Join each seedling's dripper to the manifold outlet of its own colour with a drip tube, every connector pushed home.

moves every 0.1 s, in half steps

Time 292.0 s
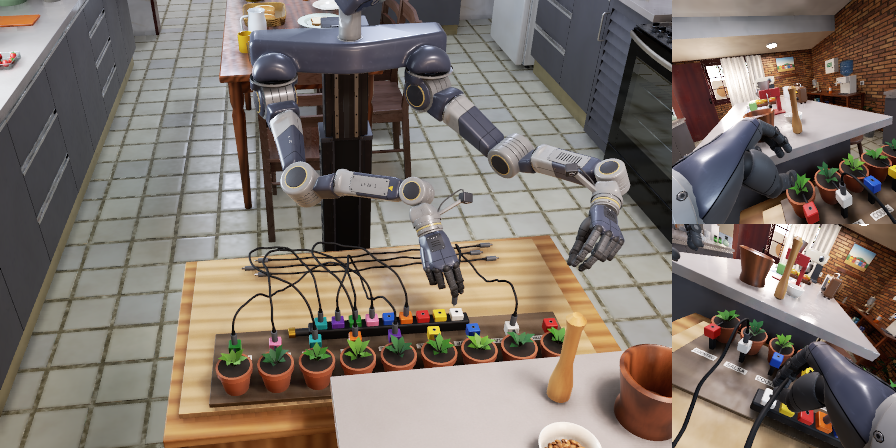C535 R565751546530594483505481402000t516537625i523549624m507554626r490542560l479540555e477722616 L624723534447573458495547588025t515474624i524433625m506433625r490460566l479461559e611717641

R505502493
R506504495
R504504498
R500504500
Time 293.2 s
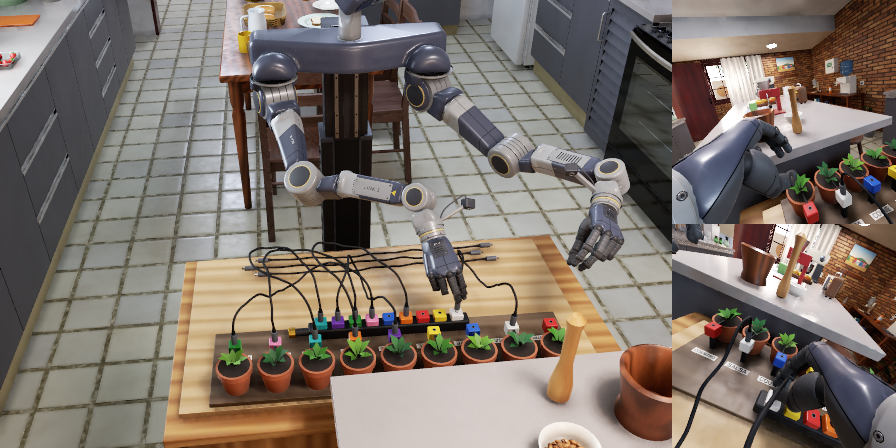C535 R567754545530594483506480402000t516537625i523549624m507554626r490542560l479540555e480722617 L624722534447573458495547588025t515474624i524433625m506433625r490460566l479461559e611717641

R499508502499500516500t499507498m499494498
R502510504495500528500r500500499l500500499
R505512506494500534500t499508498i500499500
R504514505494500534500t499508497r500500498l500501498
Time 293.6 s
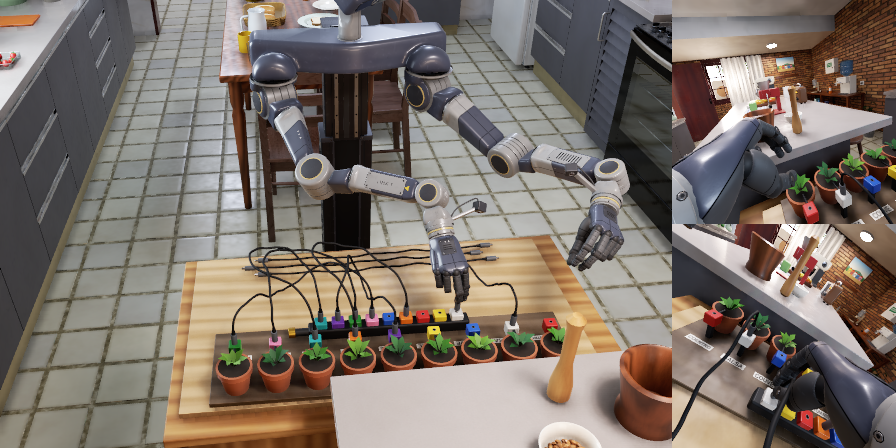C535 R568755545512597479510477403000t516539625i523550625m507554626r490542559l478540554e486718618 L624722534447573458495547588025t515474624i524433625m506433625r490460566l479461559e611717640

R499512504496500524500i499498499m499493497
Rr500501498
hold
hold
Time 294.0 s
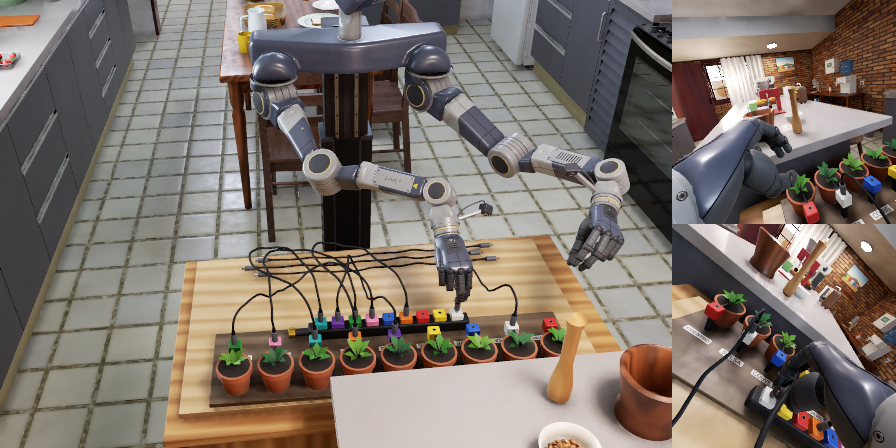C535 R568755545505597477512477404000t516539624i523549624m506554626r490543558l478541552e491716619 L624722534447573458495547588025t515474624i524433625m506433625r490460566l479461559e611717640

hold
hold
R494512501t499509498i500497500m500492497
R493514500t500510497i500497499r500500499l500500499
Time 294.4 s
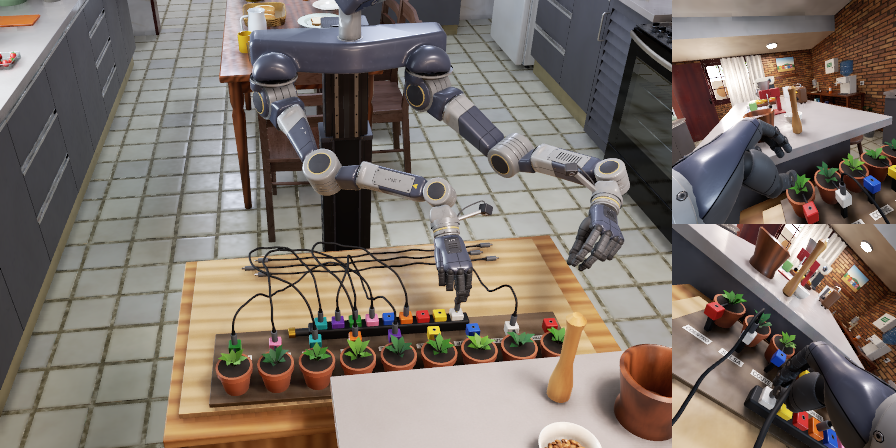C535 R568755545505597477512477404000t517539624i523549625m506554626r490543557l478541552e491716619 L624722534447573458495547588025t515474624i524433625m506433625r490460566l479461559e611717640

R492520502
R490526500i499497498m499491496l500501499 L497498501
R493532500t499510497
R493538500
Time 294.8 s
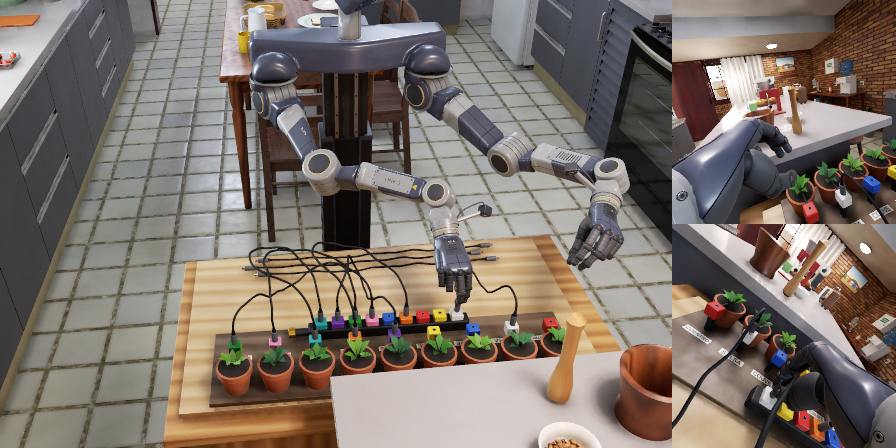C535 R568756545505597476512475404000t517540624i524550625m507555627r490543557l478542551e491716619 L624722534447573458495547588025t515474624i524433625m506433625r490460566l479461559e611717640

R492540502
R489542502
hold
R488542499t498505498i499496499m499491497
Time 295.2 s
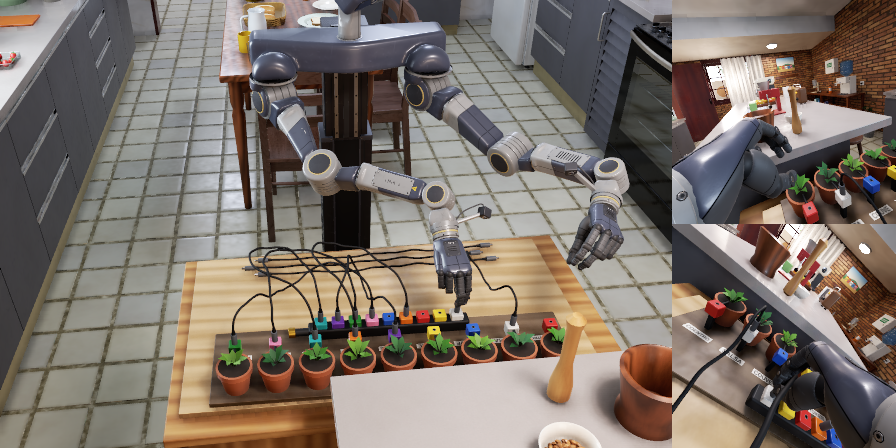C535 R567757545505597476512475404000t517541624i524550625m507555627r490543557l478542551e491717619 L624722534447573458495547588025t515474624i524433625m506433625r490460566l479461559e611717640

Rt498506498l501499501
hold
hold
Rt498505499r500500501l500500501
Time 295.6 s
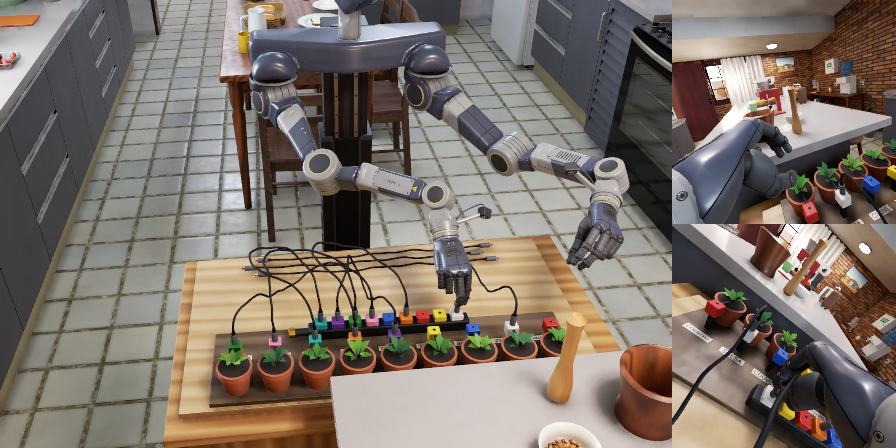C535 R567757545505597476512475404000t517541624i524550625m506555626r490543557l479541552e491716619 L624722534447573458495547588025t515474624i524433625m506433625r490460566l479461559e611717640

hold
Rt499507498
hold
R492534502t499508497i498495498m499490496r500500499l500500499
R493528503
R493520503
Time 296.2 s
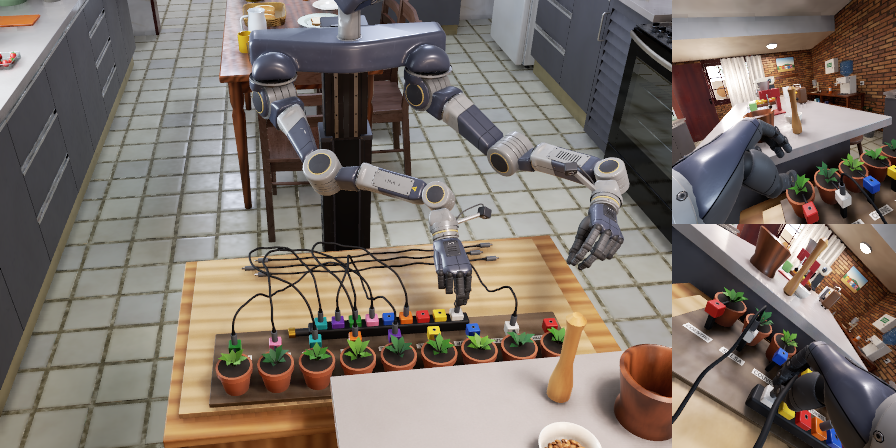C535 R567757545505597476512476404000t517541624i524550625m506555627r490542557l478541552e491717619 L624722534447573458495547588025t515474624i524433625m506433625r490460566l479461559e611717640

R494510505502500501500
R495500507500500500500i499496498m500491496
R495494507498500499500t499504498i500500499m500494497r500499502l501500501
R497490508t498496500i501507500m500502498r500498507l501498506
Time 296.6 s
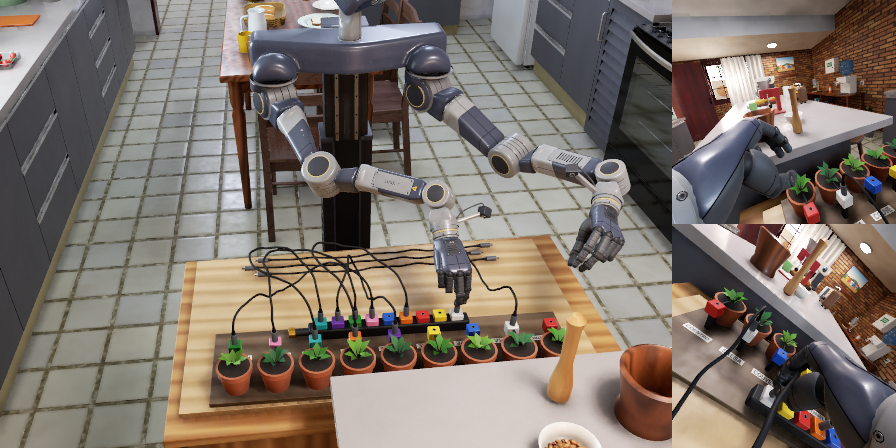C535 R567757545505597476512476404000t517540624i524550625m506555627r490542557l478541552e490717619 L624723533447573458495547588025t515474624i524433625m506433625r490460566l479461559e611717640

Rt498493501i501510501m500506499r500499505l500498504
R498490506t498493501i500508501m500505499
R495492504t499491500i499509500m500508499r500500502l500500502
R490492500t500494500m500505500e496490495
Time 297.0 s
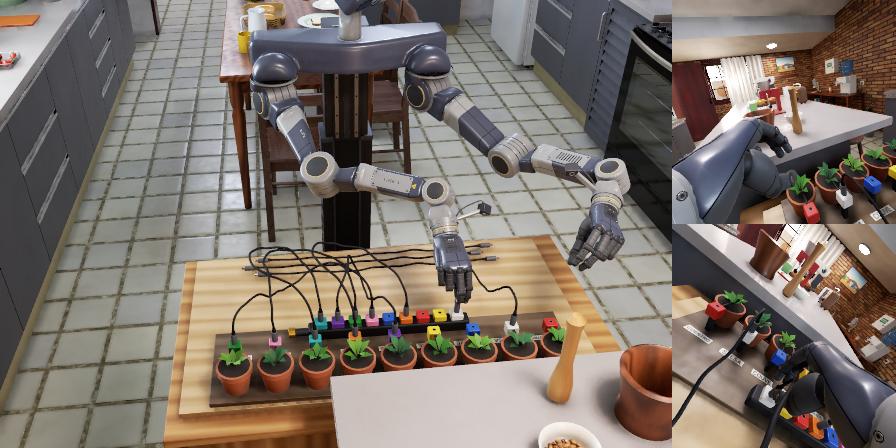C535 R567755546505597476512475404014t515532624i524561625m506562625r490541563l478539556e489717619 L624722534447573458495547588025t515474624i524433625m506433625r490460566l479461559e611717641

R481490499t500494500i500506500m500505500r500500502
R475482498503500499500t500496500i500505500m500504500r500500502l501500502
R472470498507500500500t500497500
R475452498509500501500t500497500i500502500m500502500
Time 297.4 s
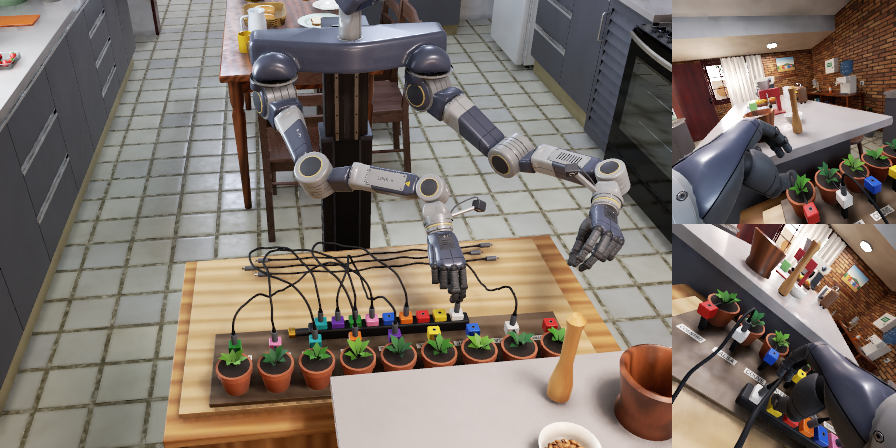C535 R564753545505597477512477404025t515527624i523567625m506567625r490541565l479539559e485716616 L624722533447573458495547588025t515474624i524433625m506433625r490460566l479461559e611717640

R481438499512500501500i500501500
R486428500512500501500t500498500i500502500m500502500
R486422500509500501500
R486418500t500498500i500502500
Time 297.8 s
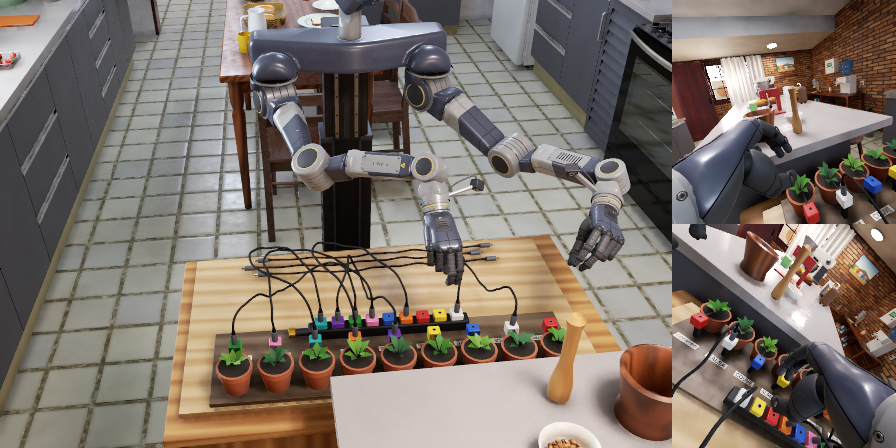C535 R560737545504599486512485402030t515524624i523570625m506570625r490541566l479539559e485708614 L624722533447573458495547588025t515474624i524433625m506433625r490460566l479461559e611717640

R487420501m500501500
R489430502
R491450503e502468497
R493470503
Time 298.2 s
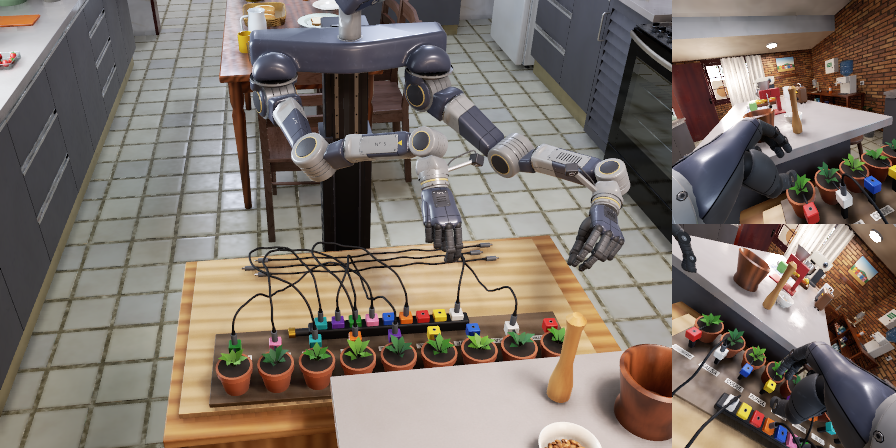C535 R558722545504599486512486402033t515523624i523571625m506571625r490541566l479539559e485701613 L624722533447573458495547588025t515474624i524433625m506433625r490460566l479461559e611717640

R494486501
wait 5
R496500502
hold
hold
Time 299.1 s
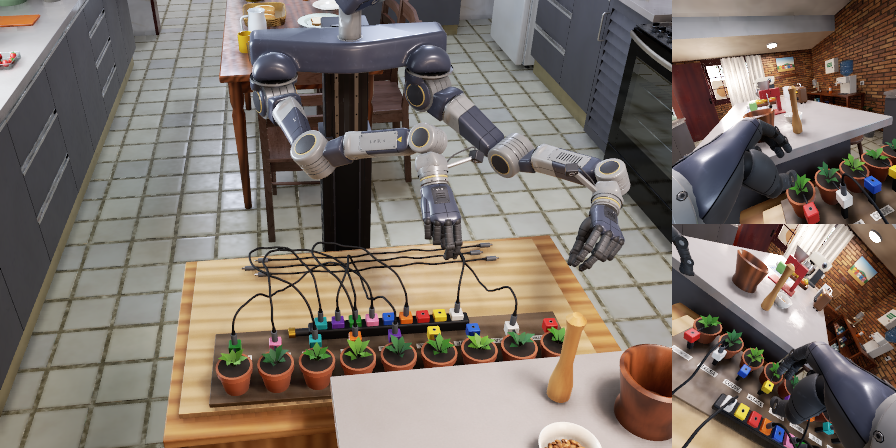C535 R558721544504599486512486402033t514523624i523571625m506571625r490541566l479539559e485700613 L624722533447573458495547588025t515474624i524433625m506433625r490460566l479461559e611717640

hold
R489498517502498497500 L493506517502498497500
R479498534505496496500t501501500 L490514537507498493500
R465498558509492494500t501505500i500498500m500498500 L483526561512498489500t500495499i499502500m500502500l500500499
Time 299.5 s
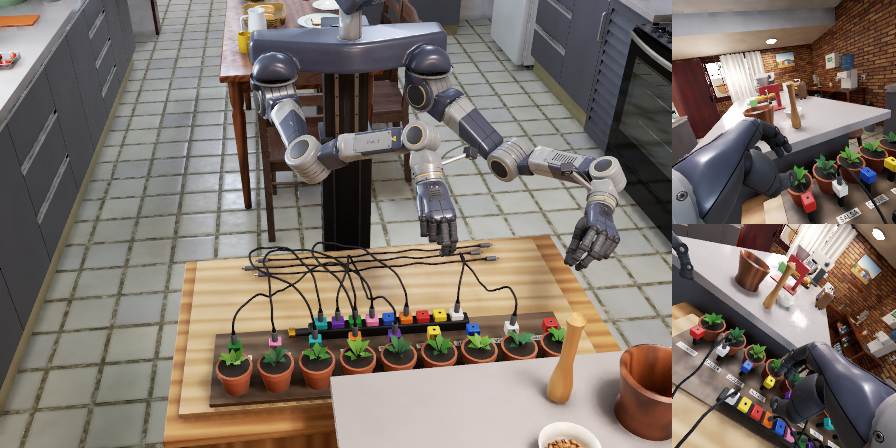C535 R556721547506599488513487402033t515523624i523571625m506571625r490541566l479539559e482702612 L623724537449576459495545589025t515474624i524433625m506433625r490460566l479461559e612722644

R456498579512488493500t500502500 L476536581516496484500t500499500i500501500l500501500e510570563
R449500589513486492500t500503500e434542491 L472544590517494482500t500497500i500501500l500501500e508570571
R447500592516486491500t499500500i500498500m500498500 L471544592517496482500t500502500i500499500m500499500l500500501
R450506592514486493500t500503500i500499500 L473546593518496481500t500497500i500502500m500502500l500499500
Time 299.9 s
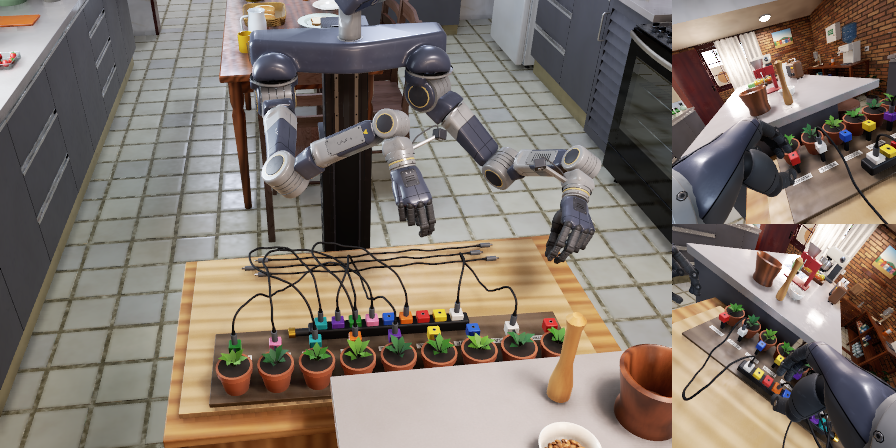C535 R545721568514599499523495403027t515526624i523568625m506568625r490541566l479539559e467711610 L618735558462587468496533594022t515471624i524434625m506434625r490460566l479461560e613737658

R454518589511486495500t500499500i500499500 L475548594518496481500t500501500i500499500m500499500
R464538582507488500500t500499500 L475548594518496481500t500496500i500501500m500502500
R473558576502490504500e466550518 L476548592518496481500t500501500i500499500m500499500
R479572573498490506500 L476548592520496482500t500497500i500502500m500502500
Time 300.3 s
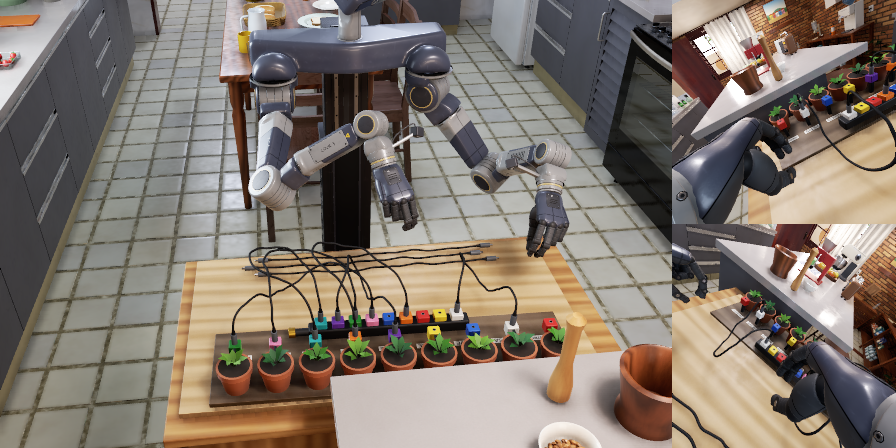C535 R538731585513599502531498405026t515526624i523568625m506567625r490541566l479539559e458723613 L614747578476595479496521598020t515470624i524434625m506435625r490460566l478460559e608749672

R482578570496492509500 L473548593520494482500t500501500e472536556
R483582568496492509500 L473548593519494479500t500497500i500501500
R482582565494492508500 L476548592519496479500t500501500i500502500m500501500
R483578564494492508500 L475548590520496482500t500497500m500501500
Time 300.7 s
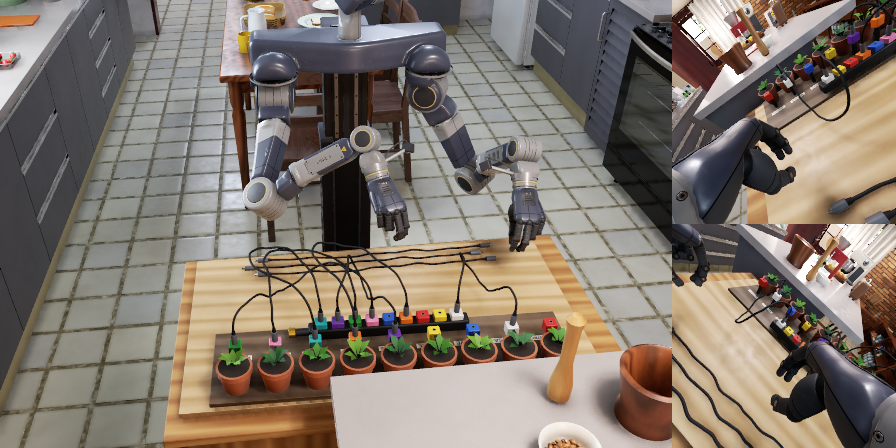C535 R534748600507600499537496407027t515526624i523568625m506567625r490541566l479539559e453735620 L609757599491599491493508599017t515469624i524437625m506437625r490460566l478460559e599758684

R484570559495492507500e477538530 L477544584518496484500t500501500i500501500
R490550544497494505500e483524522 L483534564515498486500
R492530526 L489522541510500490500
R497514512501498503500 L495512521505500496500
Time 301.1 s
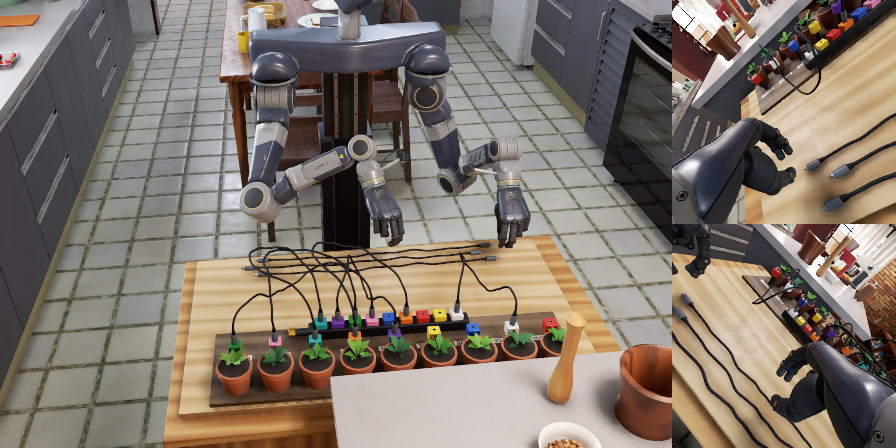C535 R532758608504600497540495409027t515526624i523568625m506567625r490541566l479539559e449742626 L606764611500600499492501600017t515469624i524437625m506437625r490460566l478460559e588763691

L497504508503500499500
hold
L499498502
L499500502
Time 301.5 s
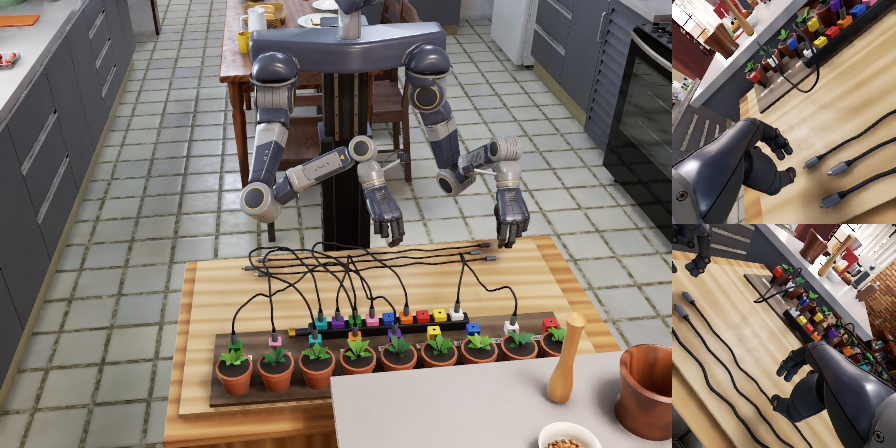C535 R533758607503600497541496409027t515526624i523568625m506567625r490541566l479539559e449742626 L606764611500600500492500600017t515469624i524437625m506437625r490460566l478460559e587764691

L494506501
L487514501
L482526502500502500500
L477534501
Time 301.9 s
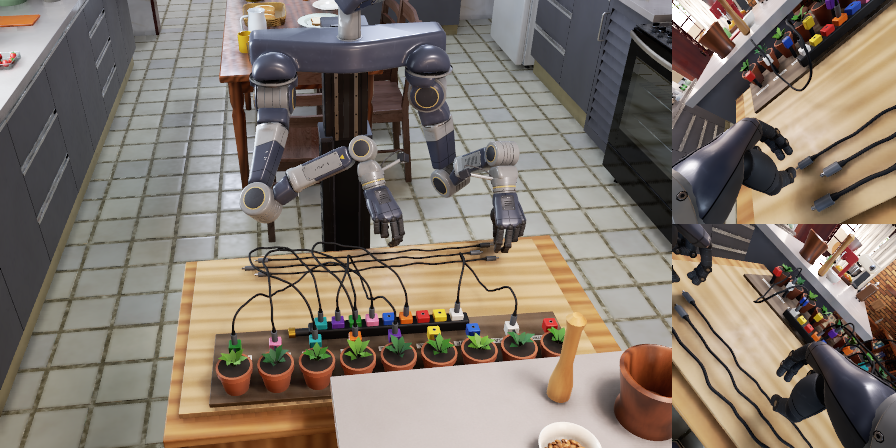C535 R532758608503600497541496409027t515526624i523568625m506567625r490541566l479539559e449742626 L603769611500600500493500600017t515469624i524437625m506437625r490460566l478460559e583765692

L480534501
L484530502
L492524502
L496520502
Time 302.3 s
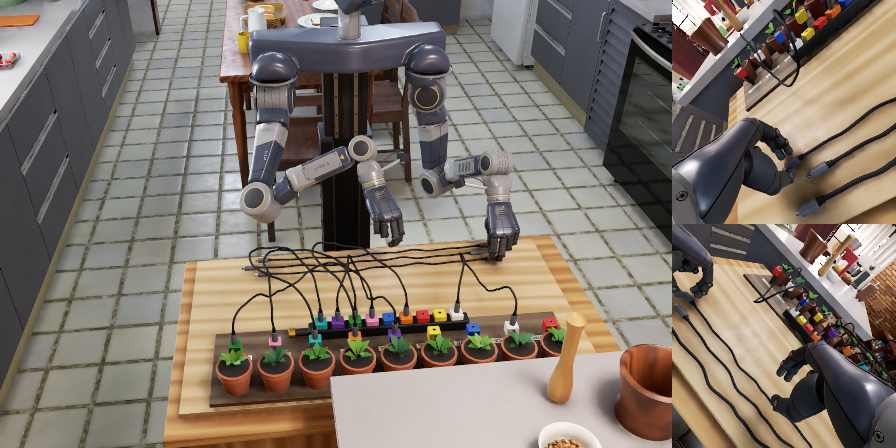C535 R532758608503600497541496409027t515526624i523568625m506567625r490541566l479539559e449742626 L601775611500600500493500600017t515469624i524437625m506437625r490460566l478460559e575767694

L499512502500502500500
L499506502
L499502502
hold
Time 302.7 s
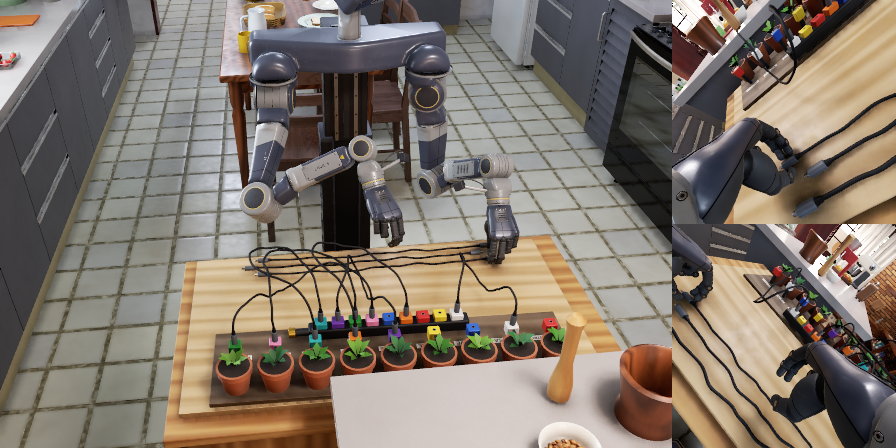C535 R532758608503600497541496409027t515526624i523568625m506567625r490541566l479539559e449742626 L601777611500600500494500600017t515469624i524437625m506437625r490460566l478460559e573767694

hold
Lt500497500i500504500m500504500
Lt500496500
Lt500496500i500505500m500505500
Lt500496500i500505500m500505500
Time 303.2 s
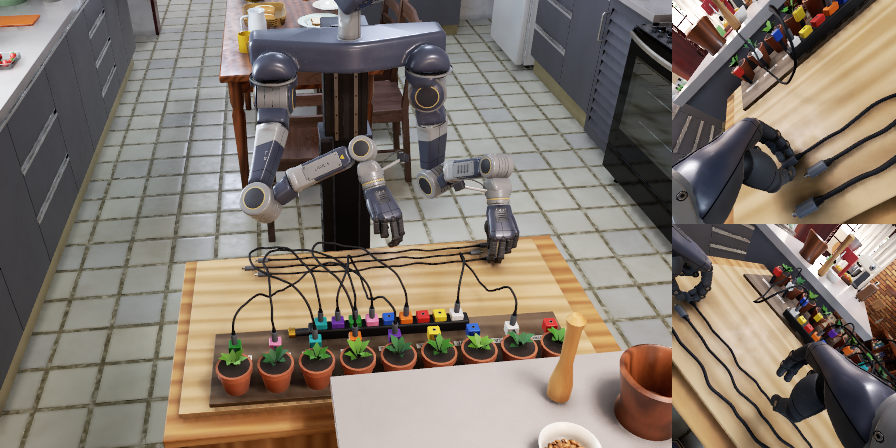C535 R532758608503600497541496409027t515526624i523568625m506567625r490541566l479539559e449742626 L601777611500600500494500600010t515466624i524441625m506441625r490460566l478460559e573767694

Lt500500499i500501500m500501500
Lt501493498i499502499m500502499
Lt501486496i499505498m499505497r500500497l500500497
Lt502483494i498507497m499507496l501500497
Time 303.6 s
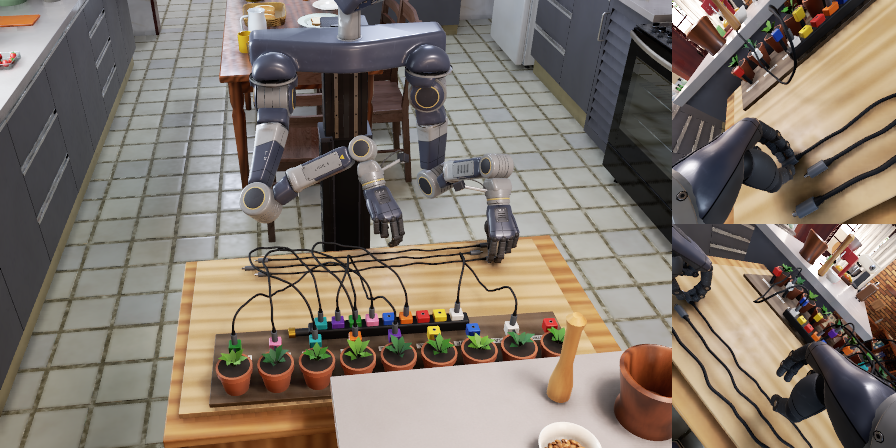C535 R532758608503600497541496409027t515526624i523568625m506567625r490541566l479539559e449742626 L601777611500600500494500600007t515465624i524442625m506442625r490460564l478460558e573767694

Li499508497r500500497
Lt501484495i499509497m500508497r500500497l501499498
Ll501500498
Lr500500497l500500498
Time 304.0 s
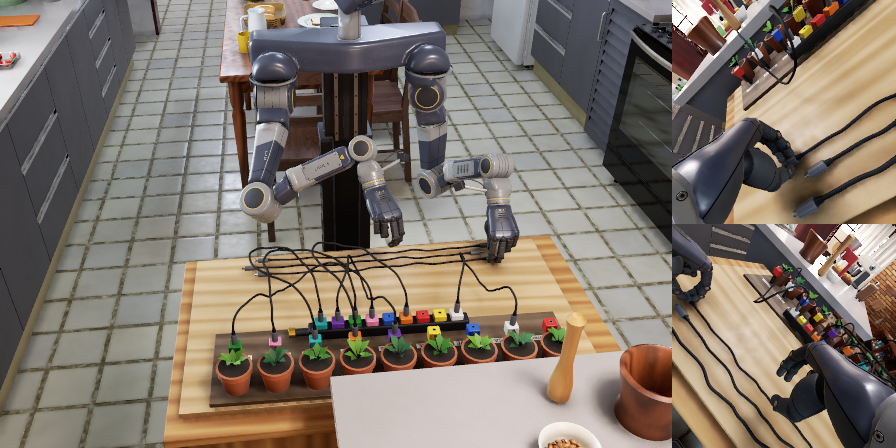C535 R532758608503600497541496409027t515526624i523568625m506567625r490541566l479539559e449742626 L601777611500600500493500600006t515464624i524443625m507443625r490460561l479460555e573767694

Li498508497m499508496l500500498
Lt502484494r500499497l500500498
hold
Lr500499498l500499498
hold
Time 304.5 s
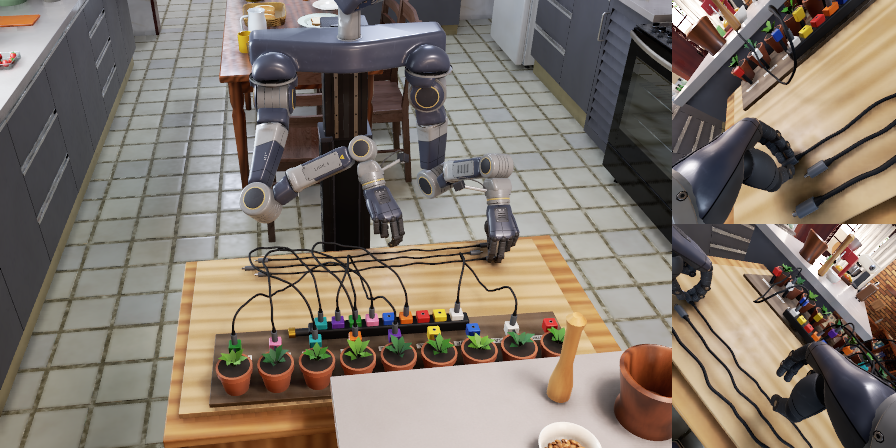C535 R532758608503600497541496409027t515526624i523568625m506567625r490541566l479539559e449742626 L601777611500600500494500600006t515464624i524443625m506443625r490459557l478459552e573767694

L501500503
Lr500499499l500499499
L499502502
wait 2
L499492502
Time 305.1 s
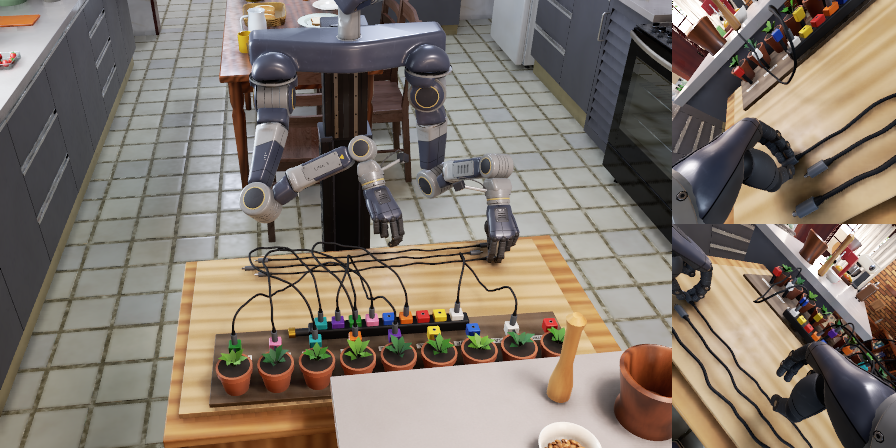C535 R532758608503600497541496409027t515526624i523568625m506567625r490541566l479539559e449742626 L601777611500600500494500600006t515464624i524443625m506443625r490458556l478458551e573767694

L499478502
L498454499496502502500
L496434495491504503500e562486491
L495416489486508507500e572480486
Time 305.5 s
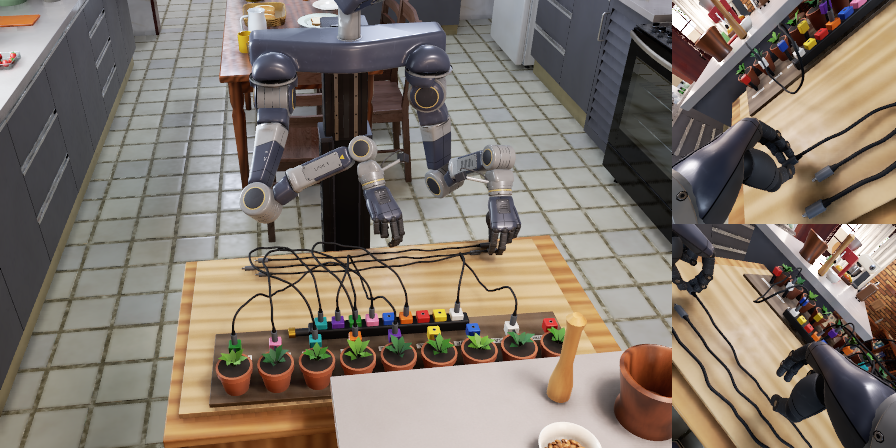C535 R532758607503600497541496409027t515526624i523568625m506567625r490541566l479539559e449742626 L601768610499600497495503600006t515464624i524443625m506443625r490458556l478458551e581766693

L496404485480512511500e574476480
L494398484479514513500e572470476
L492398483477514513500e566468475
L492398483477514513500e560466473
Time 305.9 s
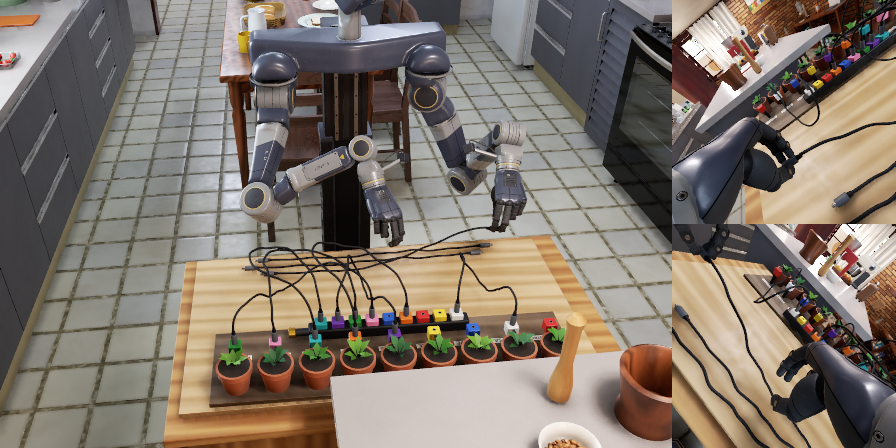C535 R533758608503600497541496409027t515526624i523568625m506567625r490541566l479539559e449742626 L600746605489598483504518598006t515464624i524443625m506443625r490458556l478458551e597760688

L492398483477514513500e556464471
L494398481477514513500e552462470
L492398483477512513500e547462469
L493398486479512513500e544458467
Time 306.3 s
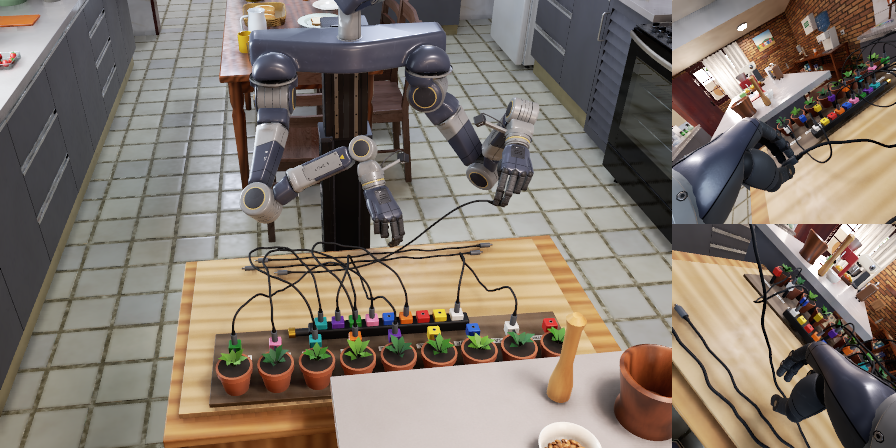C535 R533758608503600497541496409027t515526624i523568625m506567625r490541566l479539559e449742626 L598724600478592468511535593006t515464624i524443625m506443625r490458556l478458551e608751682

L492398490480512511500e541456468
L492396494482510509500e540452467
L492396497483508510500e538450465
L489396498484510509500e535446466
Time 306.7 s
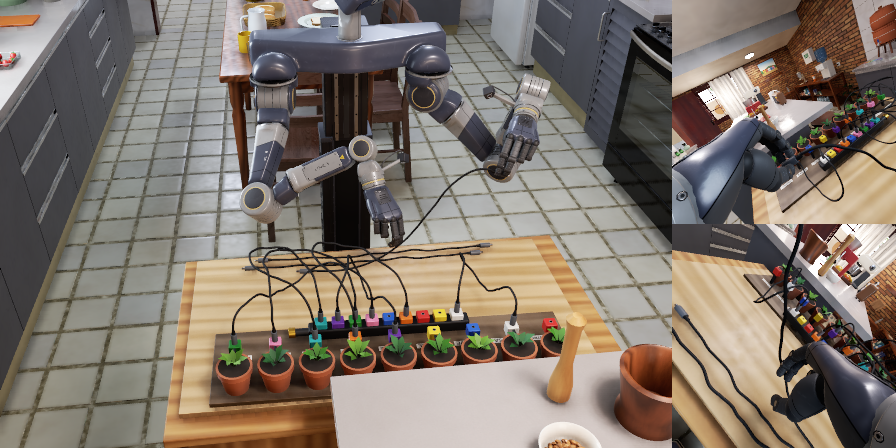C535 R532758608503600497541496409027t515526624i523568625m506567625r490541566l479539559e449742626 L596701598468585458515548586006t515464624i524443625m506443625r490458556l478458551e618740674

L489396498484510509500e531444468
L491396499484508509500
L491398499484508509500
L489398498484510509500
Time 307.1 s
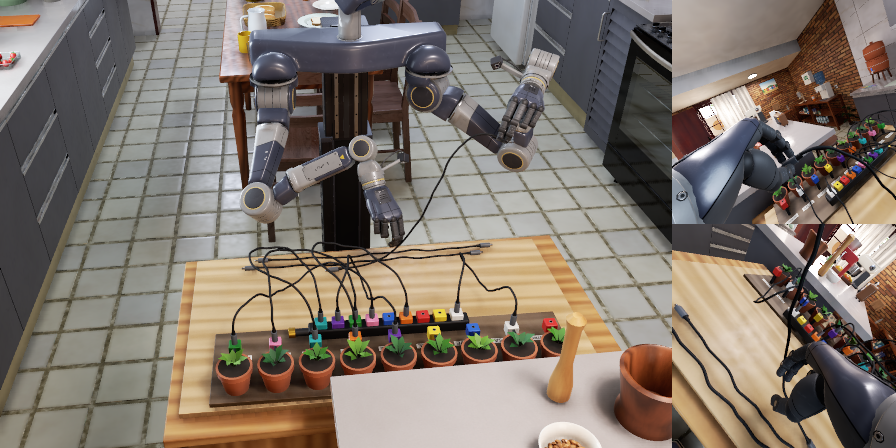C535 R533758608503600497541496409027t515526624i523568625m506567625r490541566l479539559e449742626 L594679597460578451517559579006t515464624i524443625m506443625r490458556l478458551e624727667

L491396496484510509500
L492398497484508509500
L491404499486508507500e511438476
L491416499489506505500
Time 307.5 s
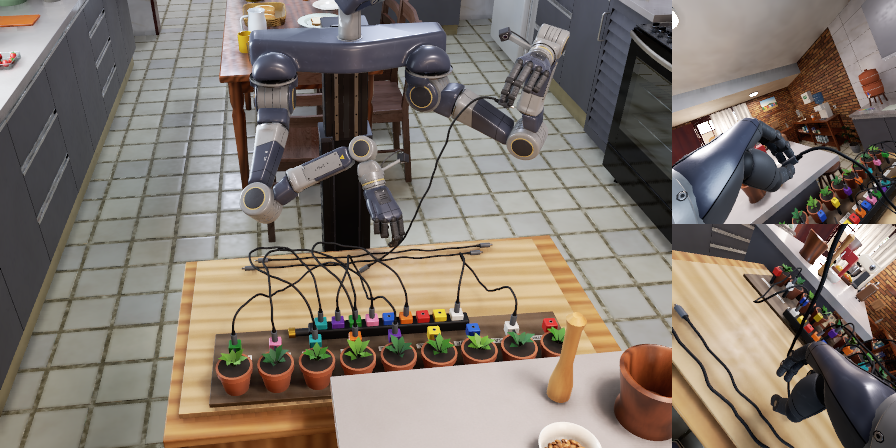C535 R532758607503600497541496409027t515526624i523568625m506567625r490541566l479539559e449742626 L593657596452569447519568571006t515464624i524443625m506443625r490458556l478458551e627714660

L493430500492504504500
L493454500
L494474501
L497488501
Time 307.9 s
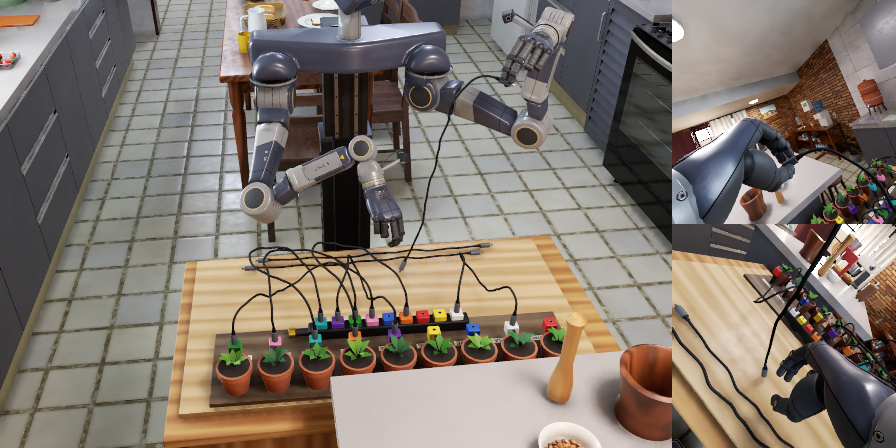C535 R532758608503600497541496409027t515526624i523568625m506567625r490541566l479539559e449742626 L592646595449567445519570568006t515464624i524443625m506443625r490458556l478458551e627705657

hold
hold
hold
hold
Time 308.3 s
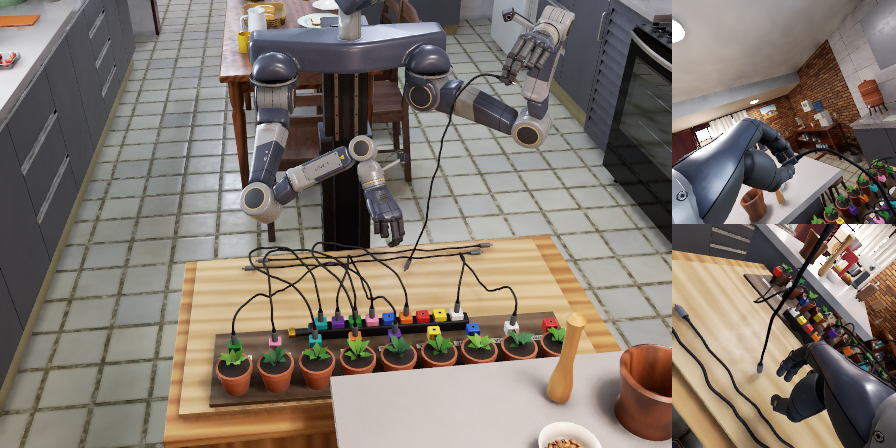C535 R533758608503600497541496409027t515526624i523568625m506567625r490541566l479539559e449742626 L592645595449567445519571568006t515464624i524443625m506443625r490458556l478458551e627705657

hold
L495498504
hold
Lt501484494m500507497r499499500
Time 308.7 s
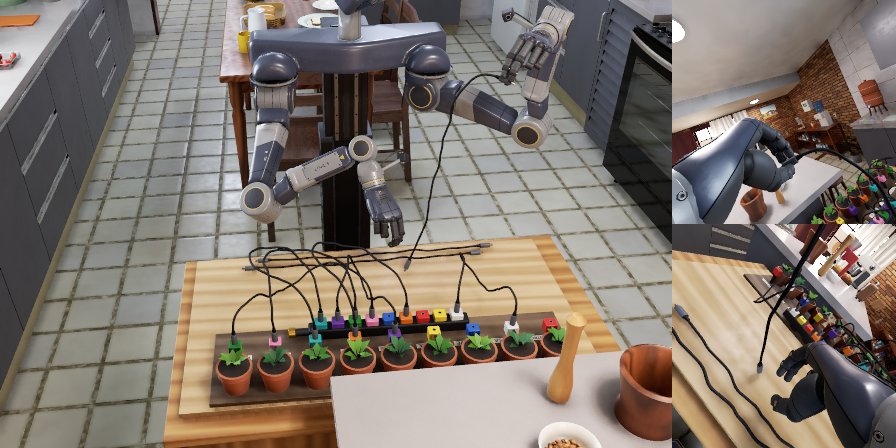C535 R532758608503600497541496409027t515526624i523568625m506567625r490541566l479539559e449742626 L592645595449567445519571568006t515464624i524443625m506443625r490458556l478458551e627705657

hold
hold
hold
hold
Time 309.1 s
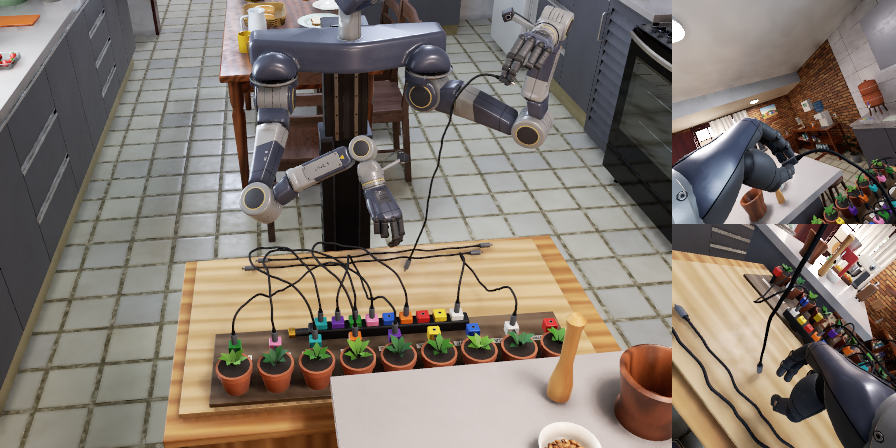C535 R532758608503600497541496409027t515526624i523568625m506567625r490541566l479539559e449742626 L592645595449567445519571568006t515464624i524443625m507443625r490457556l478458551e627705657

hold
R504508498497500498500
R511518491492500497500
R521530480487498494500
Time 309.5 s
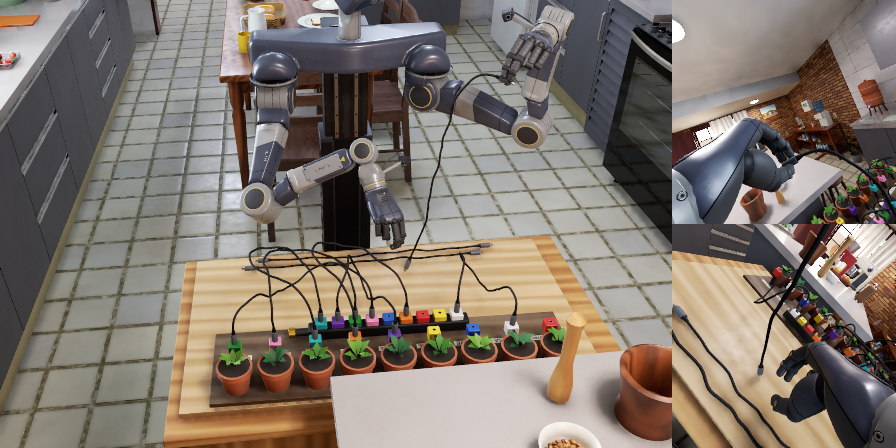C535 R534760606504600495541493409027t515526624i523568625m506567625r490541566l479539559e449743627 L592645595449567445519571568006t515464624i524443625m507443625r490457556l478458551e627705657

R529538476486496493500
R523534480487496494500
R515520486491498496500
R506510495495500497500
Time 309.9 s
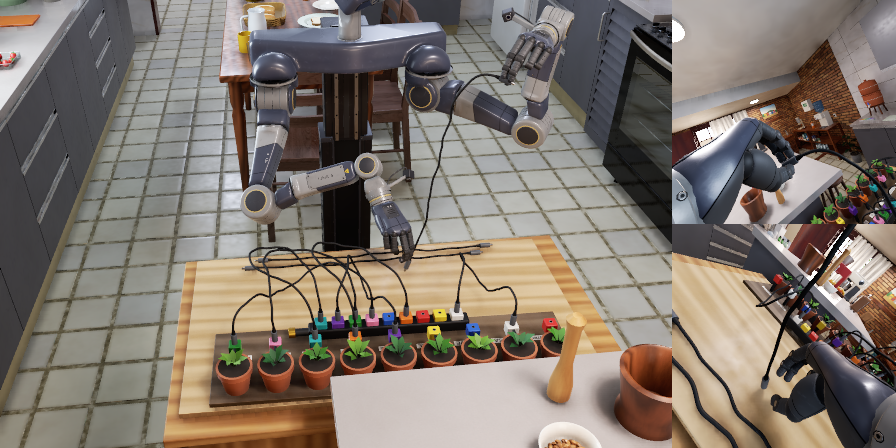C535 R539767602508599487543485411027t515526624i523568625m506567625r490541566l479539559e448745629 L592645595449567445519571568006t515464624i524443625m507443625r490457556l478458551e627705657

hold
hold
hold
hold
hold
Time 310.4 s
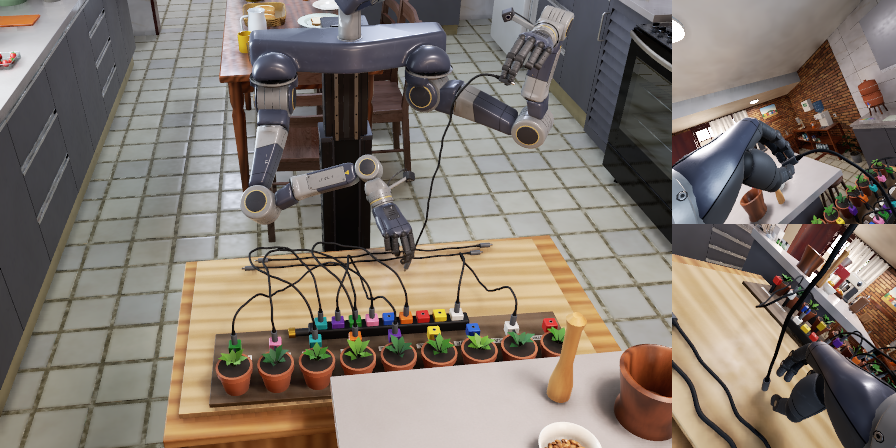C535 R540768601509599485542483411027t515526624i523568625m506567625r490541566l479539559e448746630 L592645595449567445519571568006t515464624i524443625m507443625r490457556l478458551e627705657

R498498499
hold
hold
hold
R502500504
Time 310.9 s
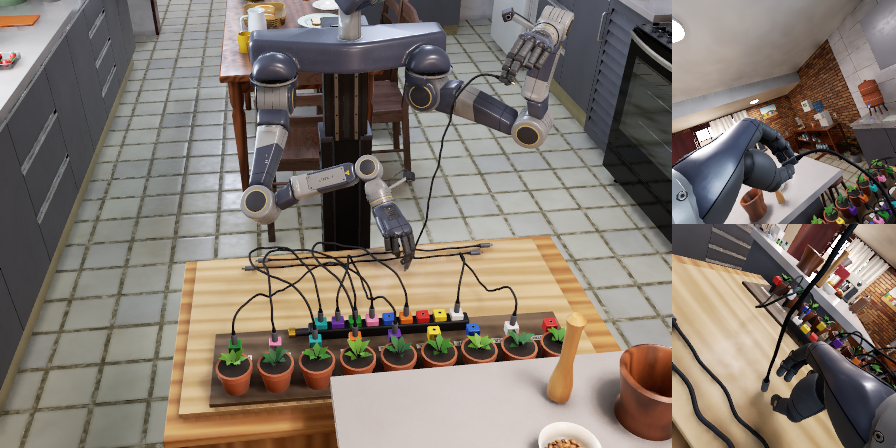C535 R540768601509598485542483411027t515526624i523568625m506567625r490541566l479539559e448746630 L592645595449567445519571568006t515464624i524443625m507443625r490457556l478458551e627705657

R507502505502500501500t500501500
R514504505t501505499i500498499m500498499r500500499l500500499
R520504506502500501500t500502500i500498500m500498500r500499500l500500501e522490489
R520504509502500501500t500503500i500499500l500500499
